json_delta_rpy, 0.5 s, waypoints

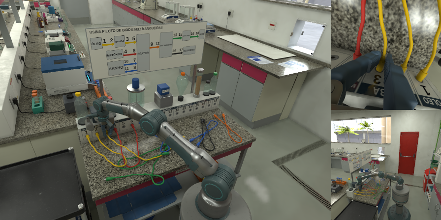R 654 443 58, 8 0 -100, -12 99 -1, 15. Base. Camera -457 469 962, 78 -30 -55, -33 -94 4

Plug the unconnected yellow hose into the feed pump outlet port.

{"arm": {"position": {"x": 1.4, "y": 2.5, "z": 0.3}, "rotation": {"roll": 0.1, "pitch": -0.5, "yaw": 0.0}, "grip": 0.33}, "base": {"forward": 0.0, "left": 0.5, "turn_left": 0.0}}
